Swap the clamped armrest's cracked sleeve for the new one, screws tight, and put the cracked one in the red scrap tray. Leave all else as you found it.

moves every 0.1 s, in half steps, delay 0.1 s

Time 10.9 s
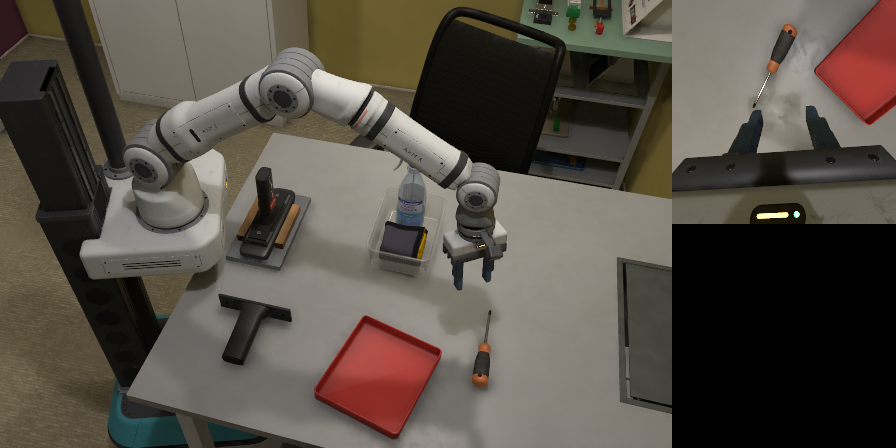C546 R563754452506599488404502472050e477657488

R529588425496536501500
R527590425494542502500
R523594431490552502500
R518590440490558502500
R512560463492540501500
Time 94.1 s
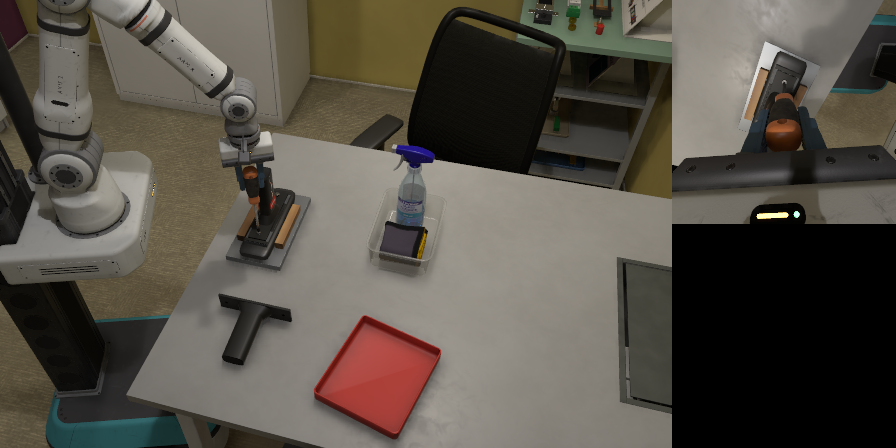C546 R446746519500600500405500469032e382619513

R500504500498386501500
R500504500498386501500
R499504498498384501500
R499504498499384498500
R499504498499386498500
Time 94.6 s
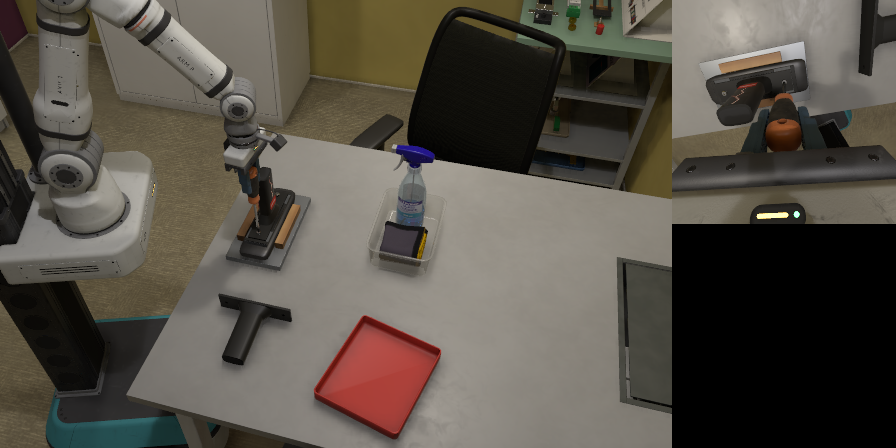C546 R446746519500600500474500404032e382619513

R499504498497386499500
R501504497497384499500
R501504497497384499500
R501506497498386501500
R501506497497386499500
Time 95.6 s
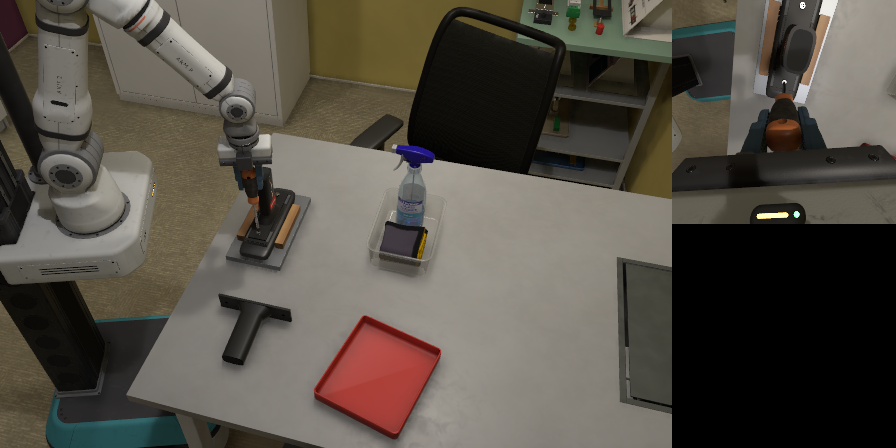C546 R446746519500600500599500515032e382619513

R502506499500384500500
R502506499499386498500
R503506501499386498500
R501506502499408498500
R503506501500450500500
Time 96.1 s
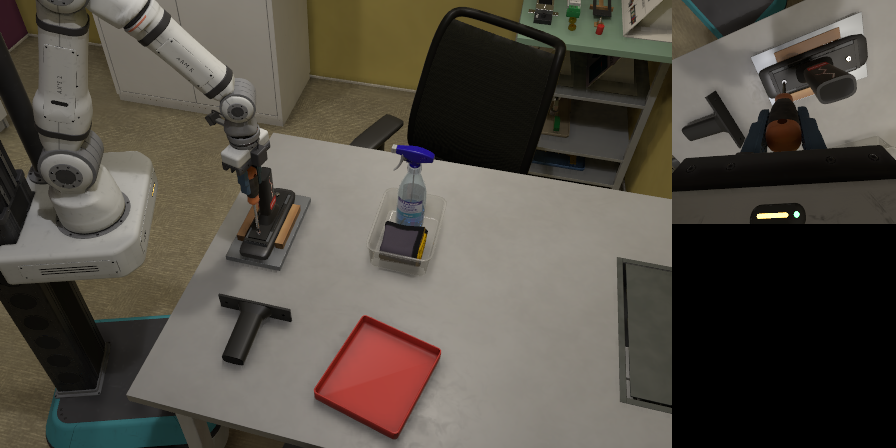C546 R446746519500600500542500591032e382619513

R500506500
hold
hold
R500496500
R500488500500506500500
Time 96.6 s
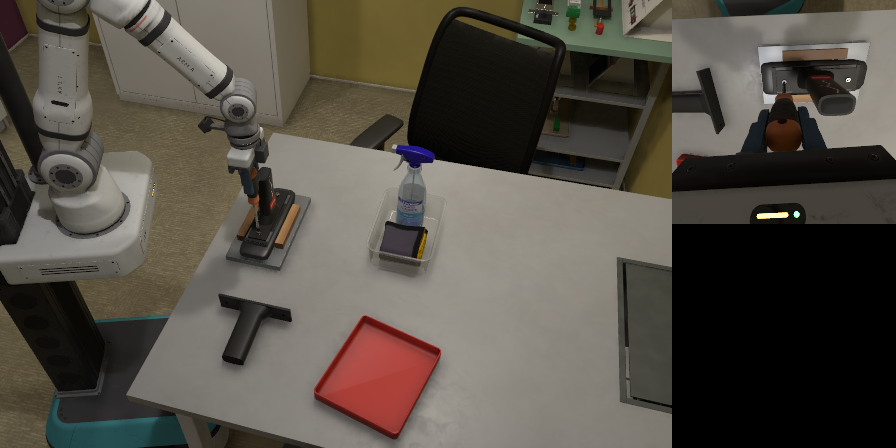C546 R446746519500600500522500598032e382619513

R500486500500544500500
R497492499500584500500
R499498498500608500500
R500500500500612500500
R498498501500612500500
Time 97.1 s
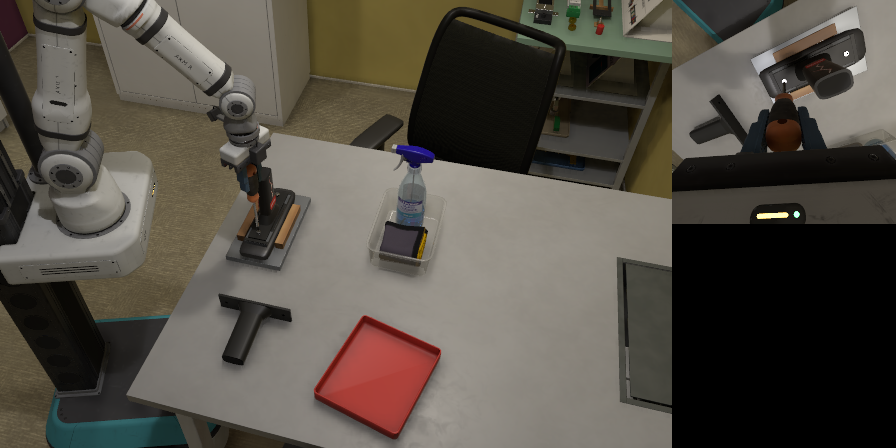C546 R446744519500600500565500576032e381619513

R498498501500612500500
R498500501500612500500
R498500501500614500500
R498500501502614499500
R500498500502612499500
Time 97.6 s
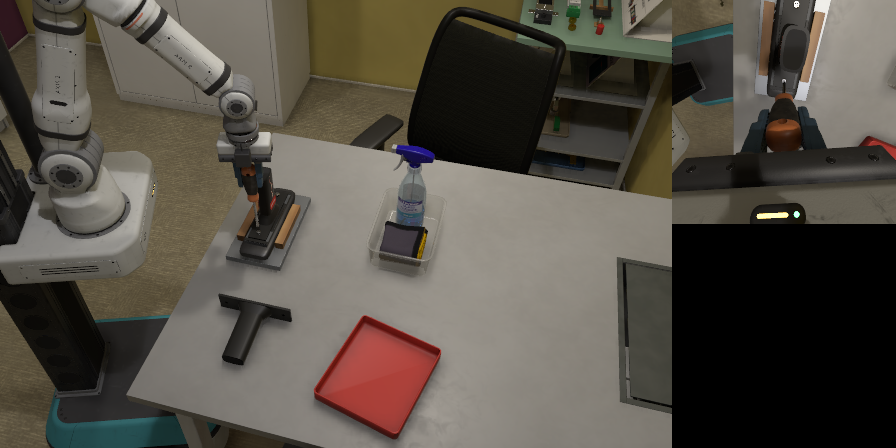C546 R446744519500600499599500488032e380619513

R500500500503612501500
R501500502501614502500
R501500502501614502500
R501498502500612500500
R498498501502612499500
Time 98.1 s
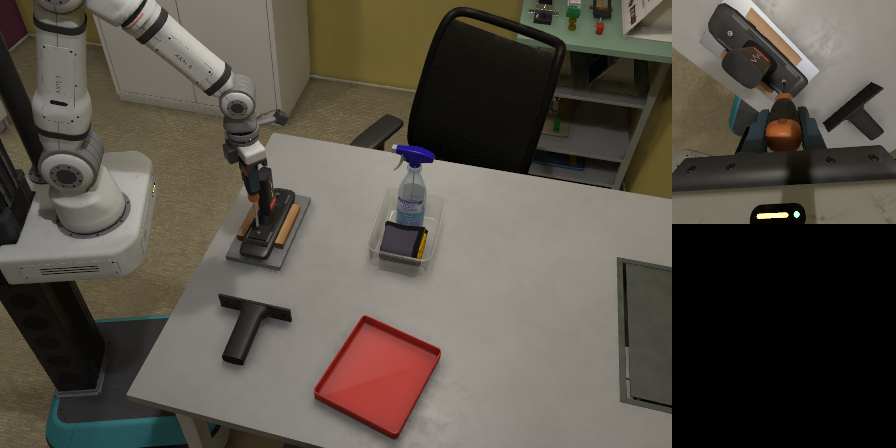C546 R446744519500600500544500410032e381619513

R498500501502612499500
R501500502500614500500
R503500501500614500500
R503498501500614500500
R500498500502612499500
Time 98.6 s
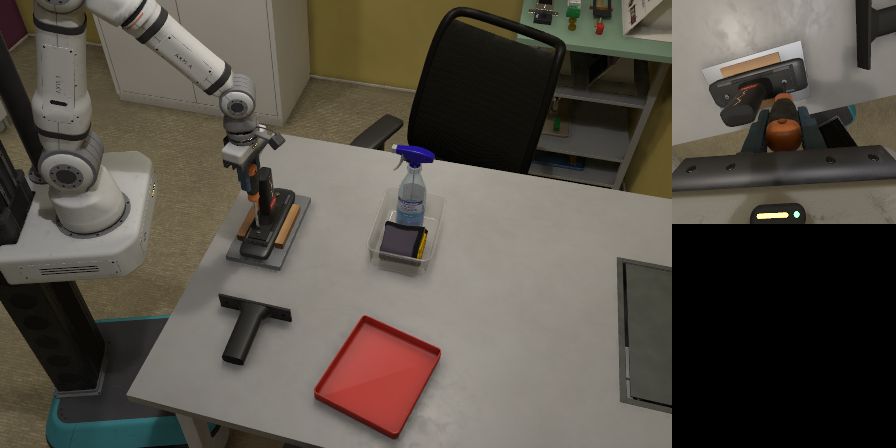C546 R446744519500600500449500414032e381619513

R500498500502612499500
R502500499502612499500
R502500499500614500500
R502502499501606502500
R500508500500568500500
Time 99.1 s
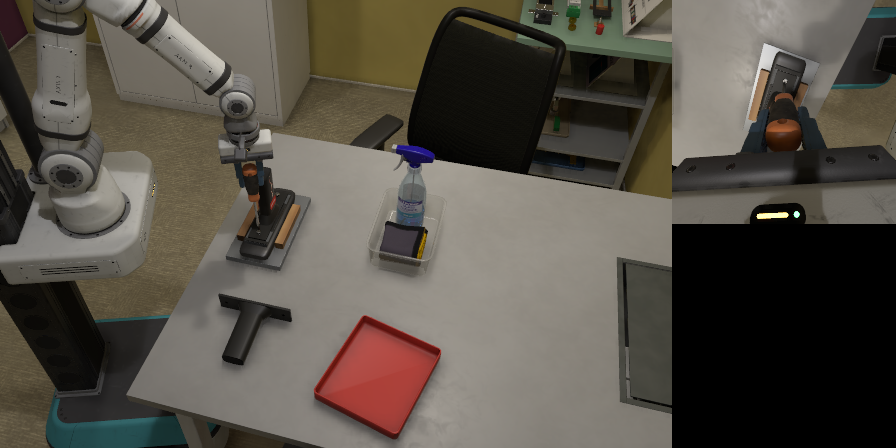C546 R446744519500600500400500496032e381619513

R500516500500522500500
R498514501500462500500
R500506500500416500500
R498504501499390498500
R498504501499386498500
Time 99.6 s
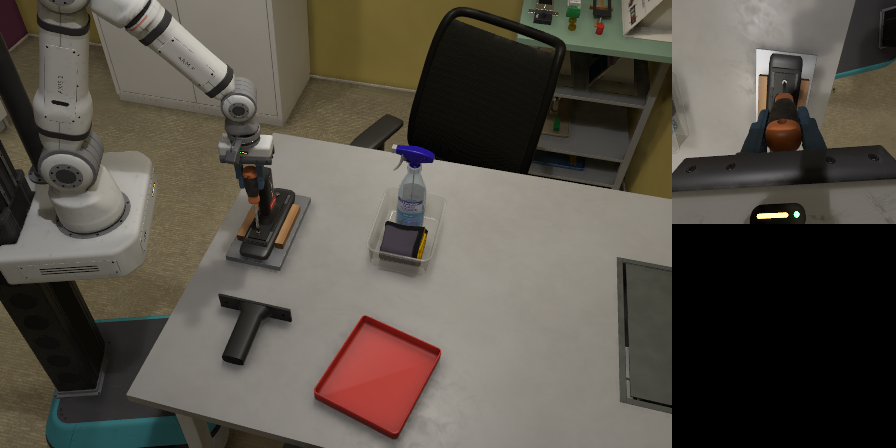C546 R446746519500600500400500499032e382619513

R500504500500384500500
R500504500498384501500
R500504500498386501500
R497504499499386498500
R499504498499384498500
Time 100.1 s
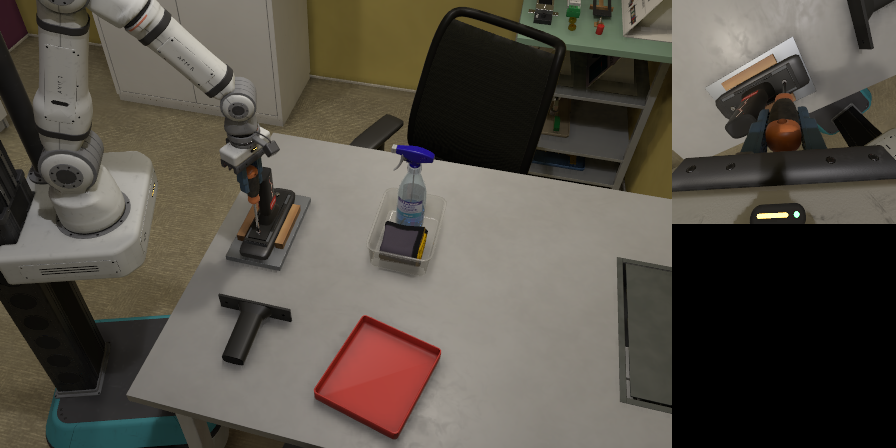C546 R446745520500600500446500416032e382619513

R499504498499384498500
R502504499497386499500
R501504497498386501500
R501504497500384500500
R501504497499384498500
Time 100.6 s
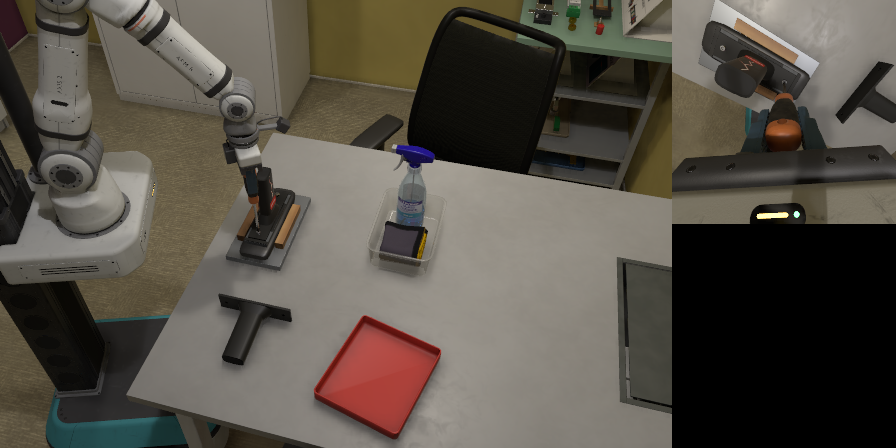C546 R446745519500600500541500409032e382619513

R500504500499386498500
R502504499497386499500
R502504499499384498500
R501504497499384498500
R502504499499384498500
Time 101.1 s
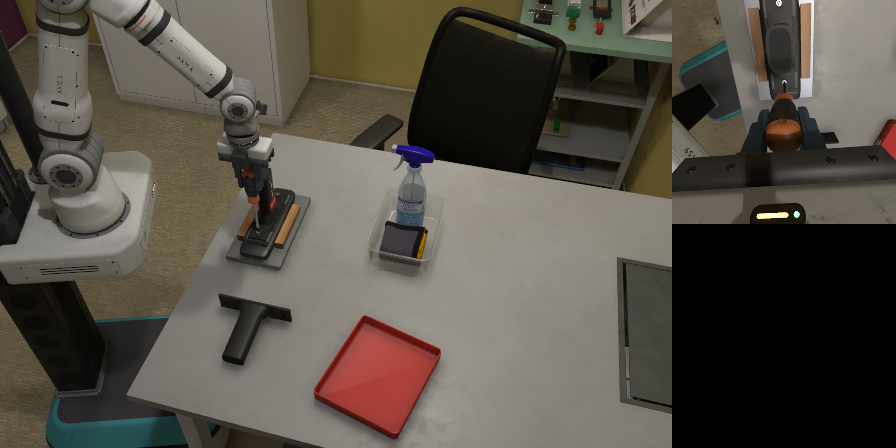C546 R446745519500600500599500485032e382619513

R502504499499386498500
R502506499499386498500
R502506499499386498500
R503506501497384499500
R503506501497392499500
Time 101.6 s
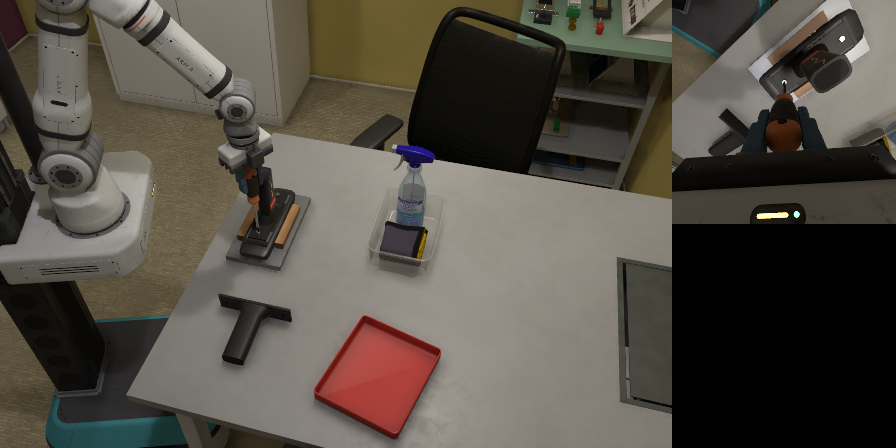C546 R446745519500600500567500574032e382619513

R502506499500428500500
hold
hold
R500506500499498498500
hold
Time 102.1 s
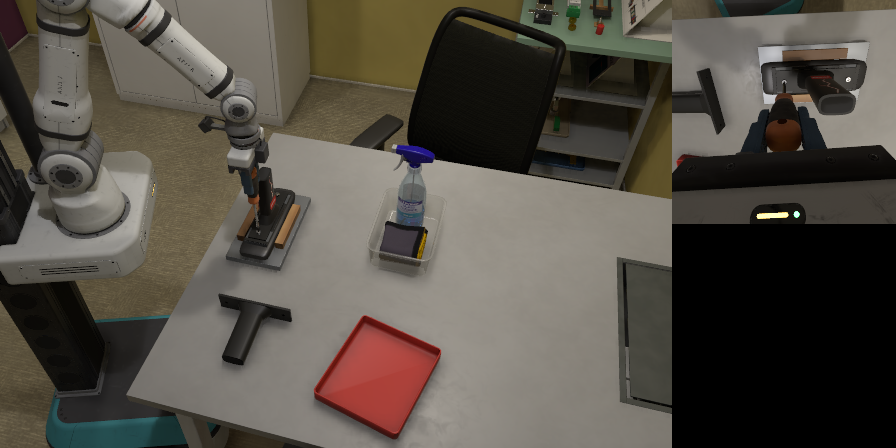C546 R446745519500600500522500598032e382619513

hold
R500496500
R500488500500506500500
R500486500500544500500
R500492500500584500500
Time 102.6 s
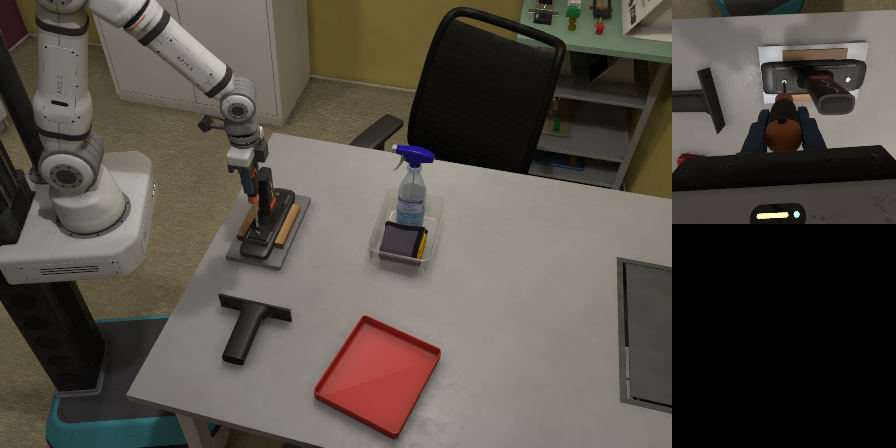C546 R446745519500600500523500597032e381619513

R500498500500608500500
R500500500500612500500
R497498499500614500500
R498498501500612500500
R498500501500612500500
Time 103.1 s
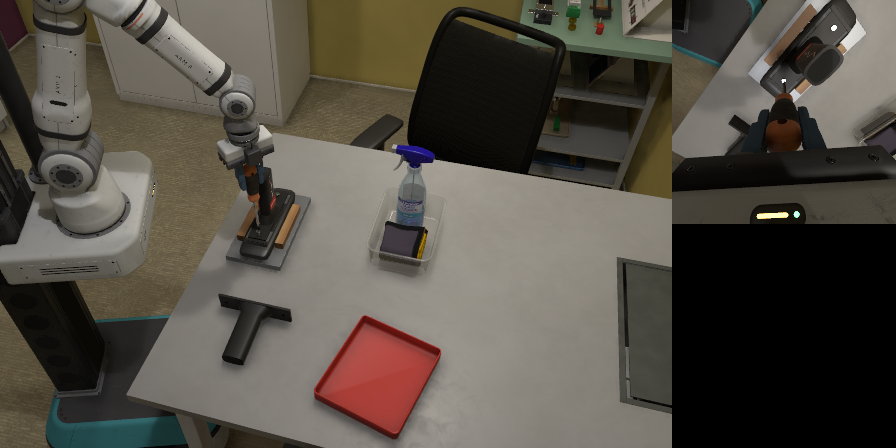C546 R446744519500600500589500545032e380619513

R498500501503612501500
R498500501503614501500
R500498500500614500500
R501500502500612500500
R501500502500612500500
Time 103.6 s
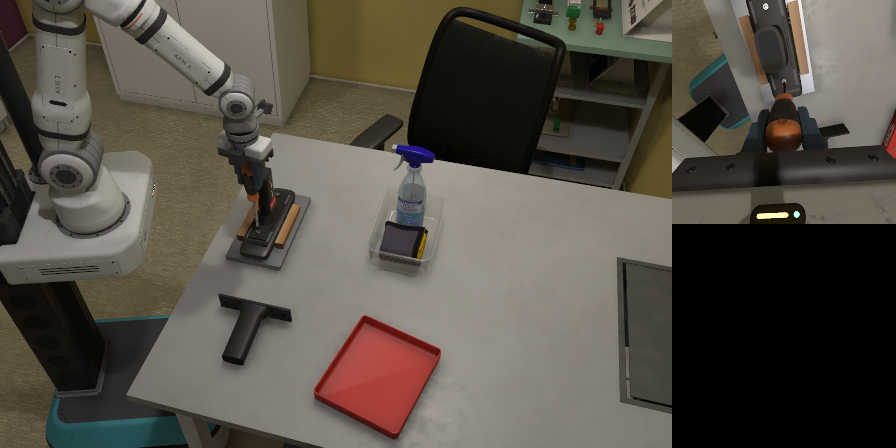C546 R446744519500600500587500450032e380619513

R498500501502614499500
R500498500502614499500
R501498502502614499500
R501500502501612502500
R501500502501612502500
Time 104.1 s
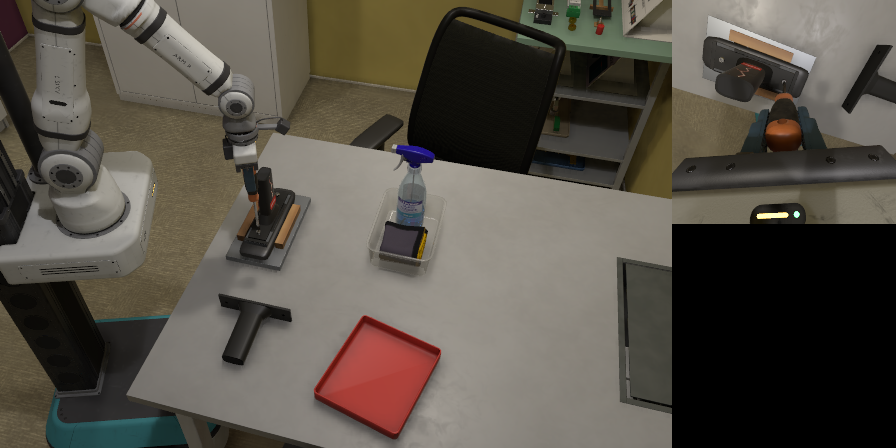C546 R446743519500600500506500400032e380619513

R500500500500612500500
R500498500502614499500
R500498500502614499500
R502498499502614499500
R502500499500612500500
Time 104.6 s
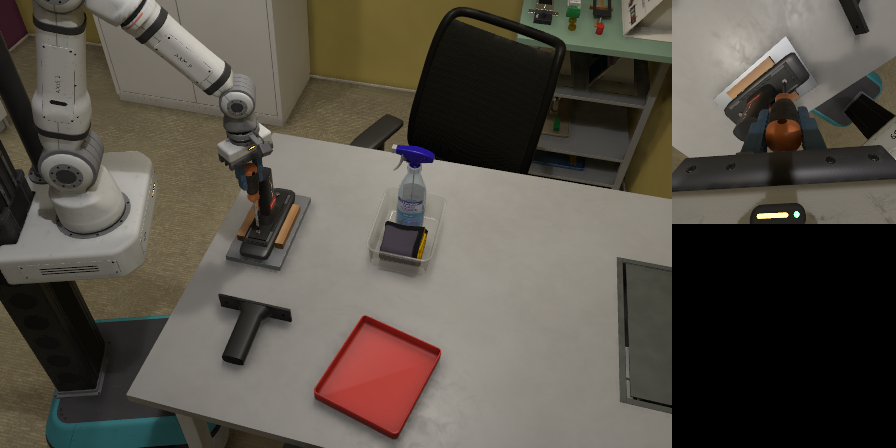C546 R446744519500600500419500441032e380619513

R502500499500612500500
R500502500500606500500
R500508500500570500500
R500516500500520500500
R500514500500460500500
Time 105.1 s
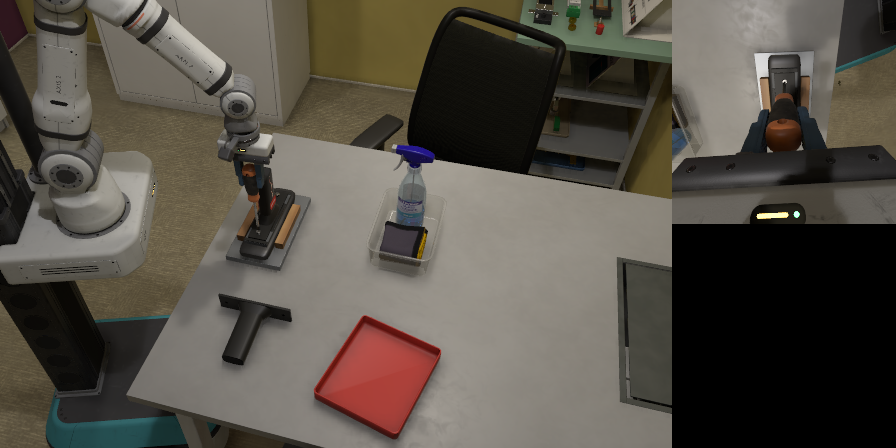C546 R446744519500600500403500524032e381619513

R500506500500414500500
R498504501500392500500
R498504501500386500500
R498504501500384500500
R497504499500384500500
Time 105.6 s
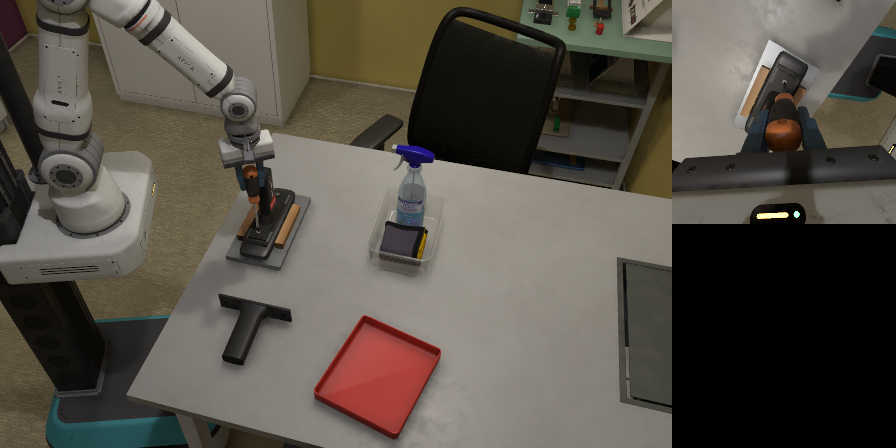C546 R446745519500600500408500460032e382619513

R499504498498384501500
R499504498497384499500
R499504498497384499500
R499504498497384499500
R499504498498384501500
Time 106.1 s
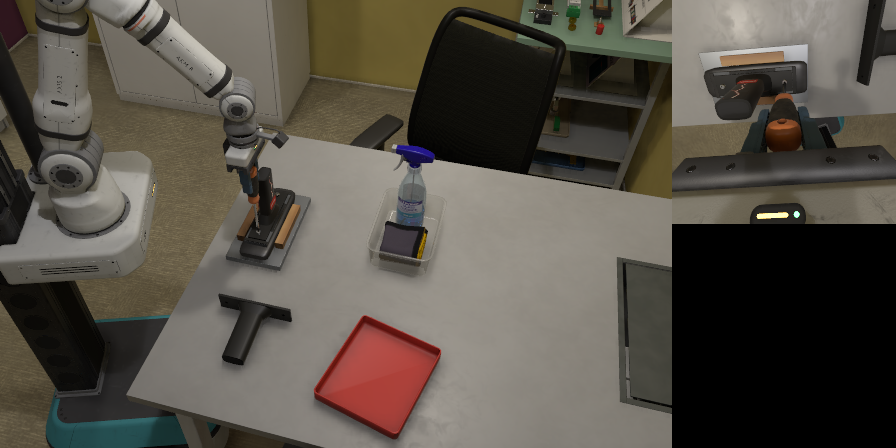C546 R446745519500600500485500401032e382619513

R499504498498384501500
R499504498498384501500
R499504498499384498500
R499504498499384498500
R501504497497386499500
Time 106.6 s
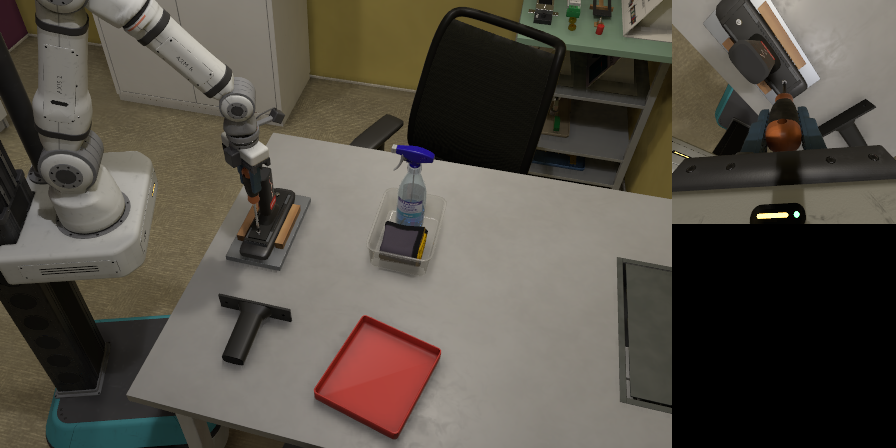C546 R446745519500600500575500434032e382619513

R502504499498386501500
R502504499498392501500
R501504497499428498500
R499504498499468498500
hold
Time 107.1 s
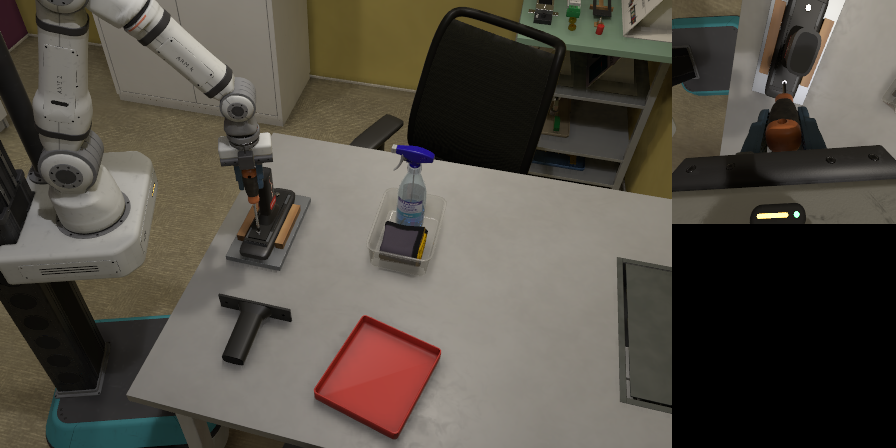C546 R446745519500600500599500516032e382619513

hold
R502502499500512500505
R502500499500522500500
R502490499500518500500
R505478496499508498500
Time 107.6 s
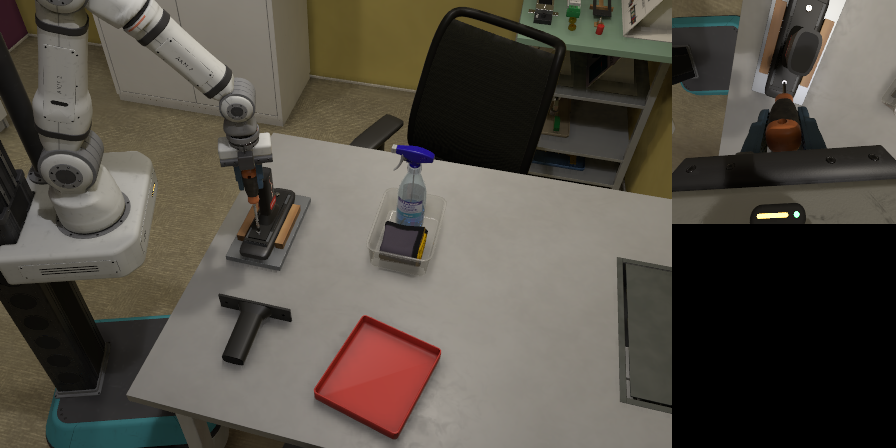C546 R446745519500600500599500511032e382619513

R530464478499514498500
R560462456500524500500
R588486439501526502500
R597516433500522500500
R595542434497520499500
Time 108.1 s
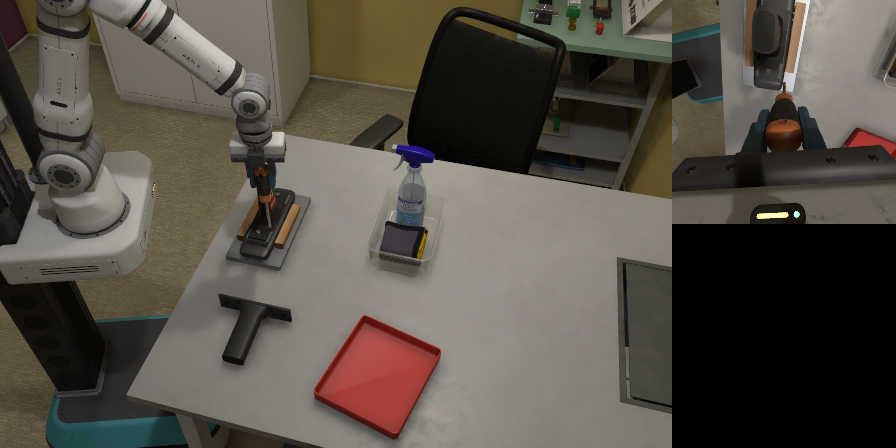C546 R456739511500600501600500495032e385620511

R587556437497520499500
R576576446499524498500
R561588458499524498500
R536576476500516500500
R516550496
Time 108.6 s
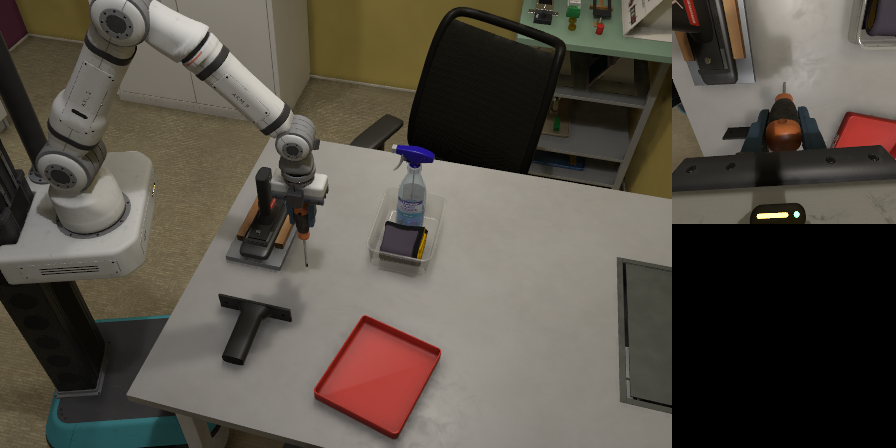C546 R477755496500600500597500476032e410632504

R508526527
R512516555
R518522581
R523534594
R524548596
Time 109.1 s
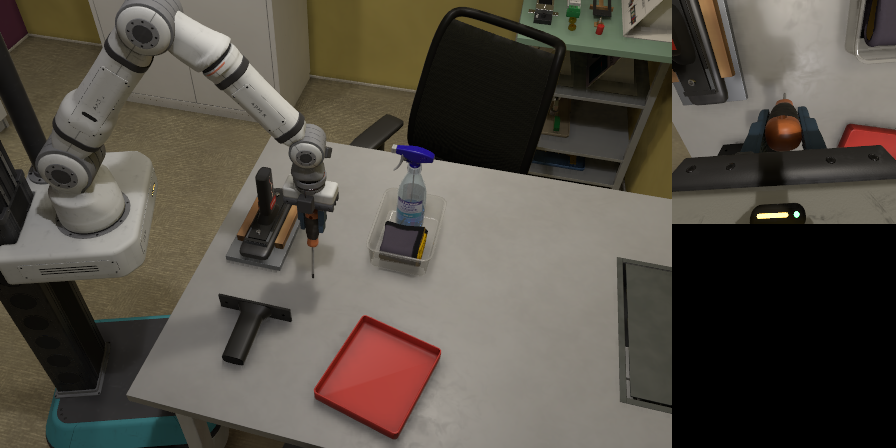C546 R481762504500600499596500473032e417636508

R523560594
R519574585
R518580576
R516588565
R514592554
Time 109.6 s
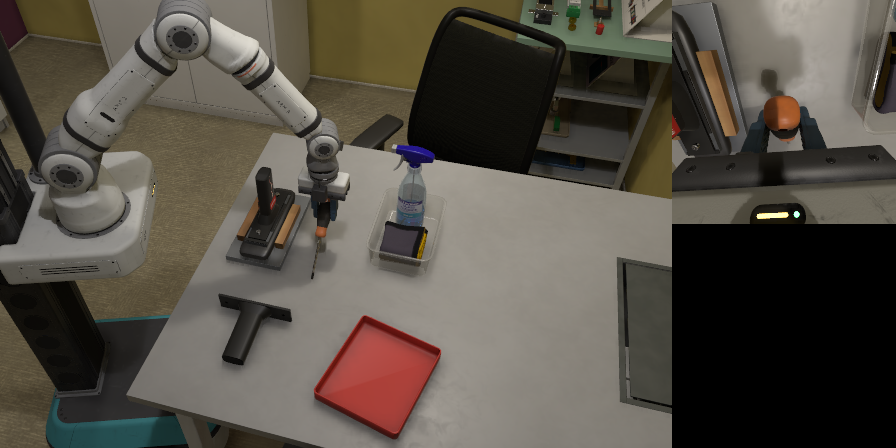C546 R487777526499600499596500473032e428647519

R510590543
R506578534
R504552522
R501528508502500499516
hold
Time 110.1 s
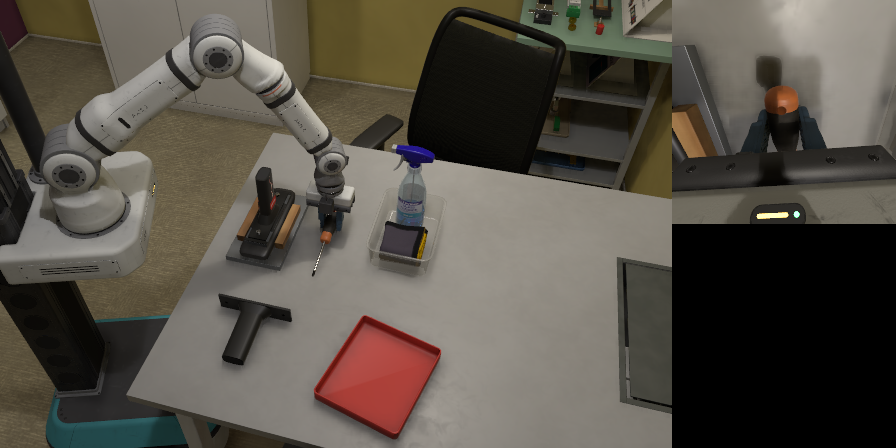C546 R490797536499600499596500474031e439661526

hold
R500500500
hold
hold
hold
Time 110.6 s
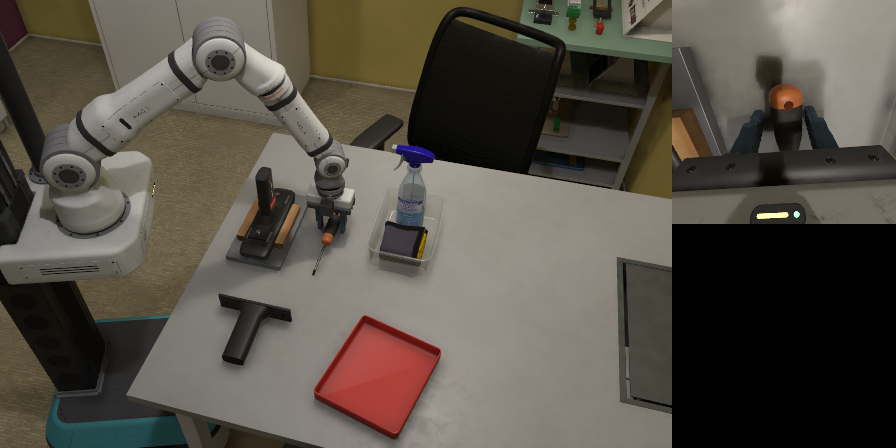C546 R490799536500600500596500474048e439662526

hold
R500456500
R498412501500506500524
R485388499499532498500
R470394499500558500500
R457402499500568500500
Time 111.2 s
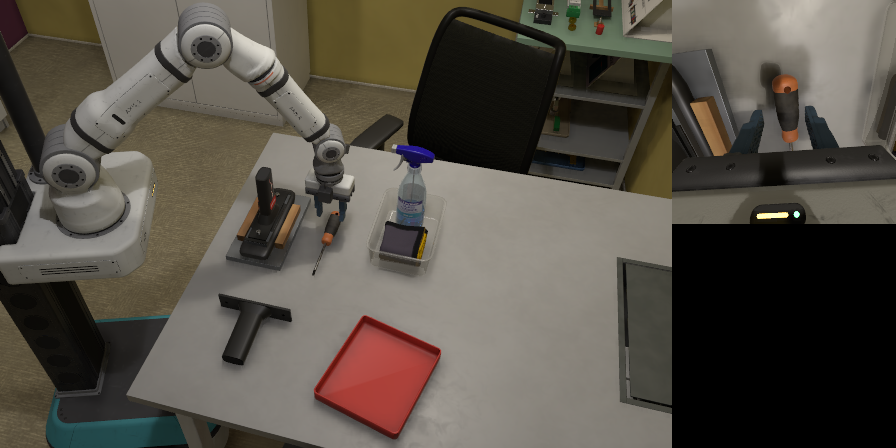C546 R489785536500600500594500466053e432653525

R447406496501566502500
R437412496501562502500
R432416496501558502500
R426420498500558500500
R420424498500562500500
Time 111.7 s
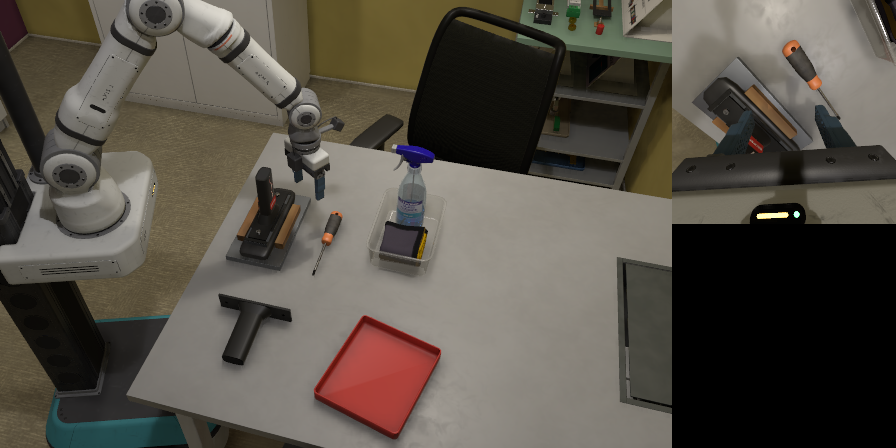C546 R475761536500600500561500421072e413634522

R415432496501568502500
R414444494501576502500
R424478497501588502500
R440510499501592502500
R468520499501564502500
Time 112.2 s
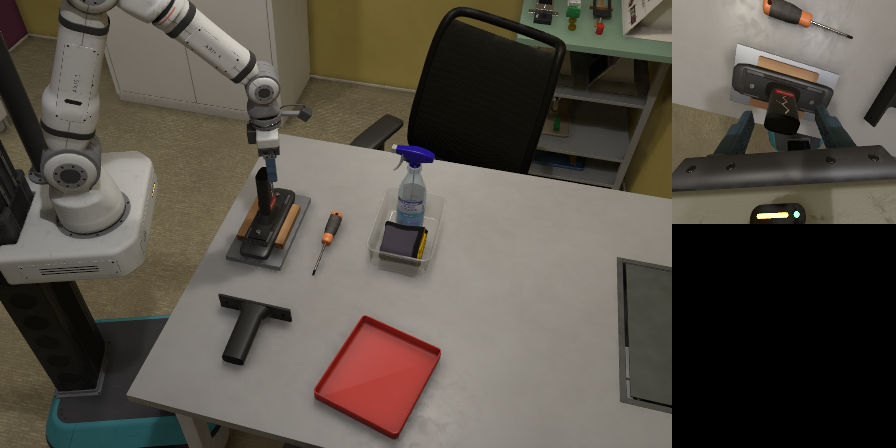C546 R455746535501600500501500400072e390622519

R489510498
hold
R500500500500500500500
hold
hold
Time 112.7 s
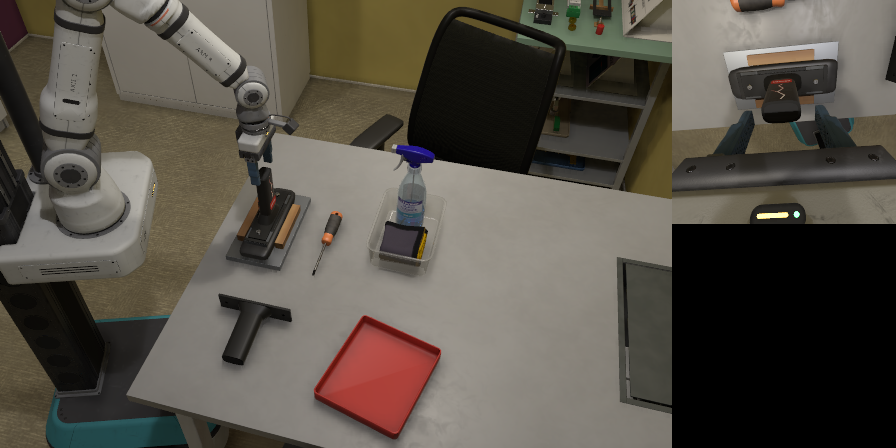C546 R450749535500600500473500404072e389622519

R500524500
R503550501
R503568503
R505564502
R501546502
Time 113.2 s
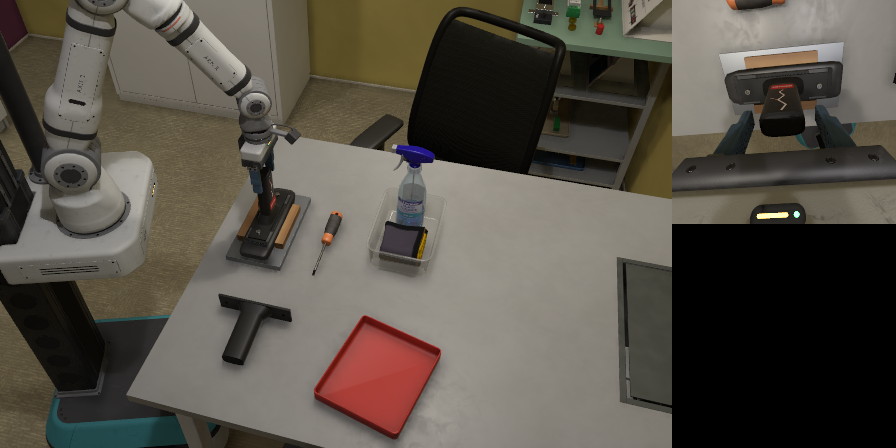C546 R451757535500600500473500404072e396625521

R500526500
R500510500
hold
hold
R500500500500500500460
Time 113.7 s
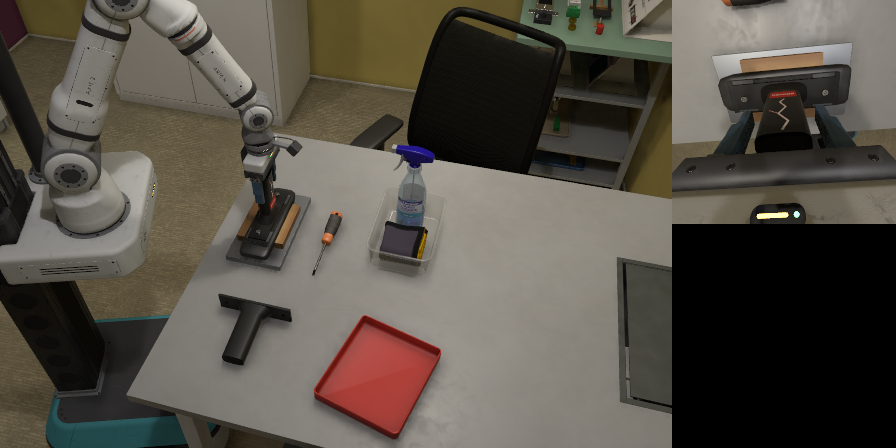C546 R451764535500600500473500404072e401627522

R500500500500500500460
R500500500500500500460
R500498500500500500460
R500498500500500500460
R500500500500500500460
R500500500500500500490
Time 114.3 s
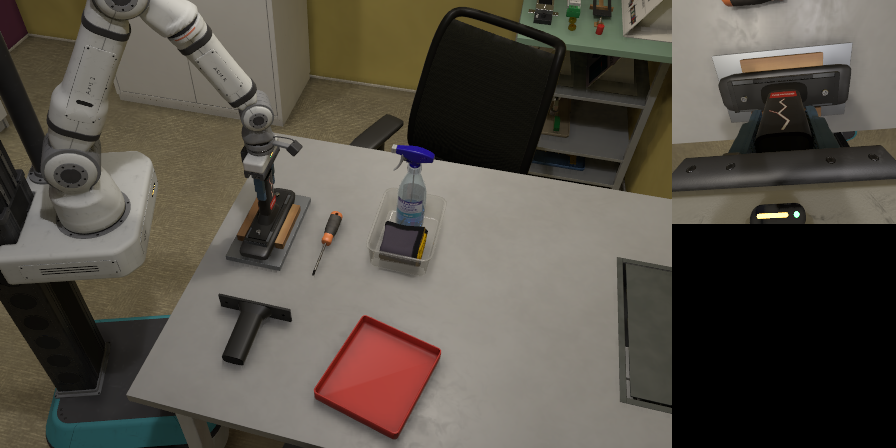C546 R451764535500600500473500404049e401627522

R500500500500500500490
R500500500500500500490
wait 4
R500496500
R500492500
R498484501
R498476501
R500468500
R500464500
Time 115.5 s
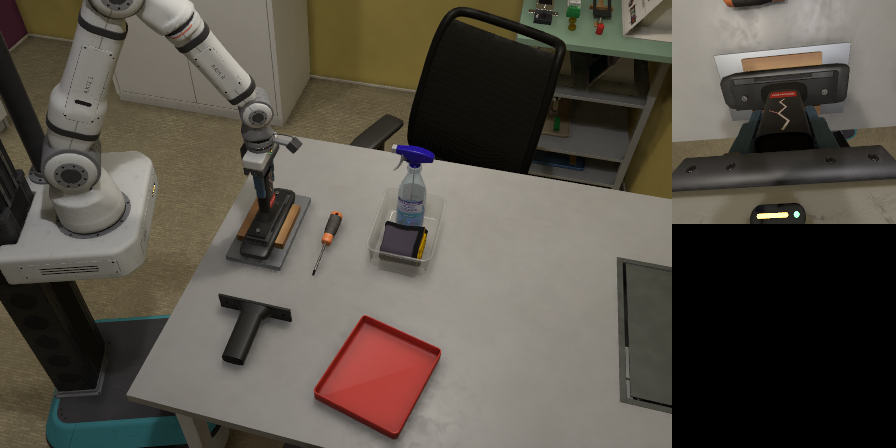C546 R451761535500600500473500404049e399626522

R500474500
R500488500
hold
hold
hold
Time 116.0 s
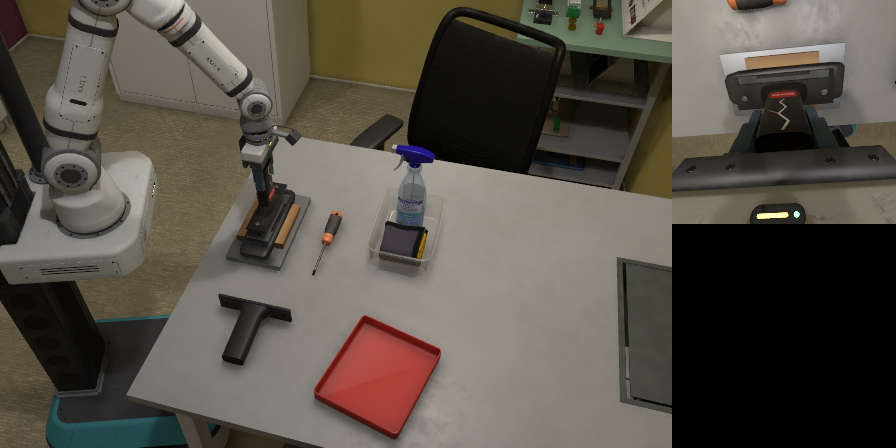C546 R451757535500600500473500404049e395624521

R516472470500504500500
R535450440500508500500
R551450414502510499500
R555468408500508500500
R557482403498506501500
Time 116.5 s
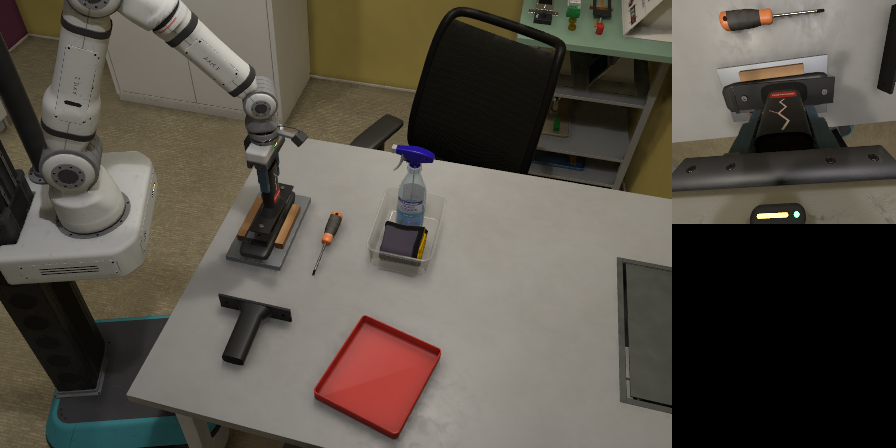C546 R457749525500600501469501405049e393623516

R557488401498506501500
R557494401499506498500
R559496403
R559500401497504499500
R559502401498504501500
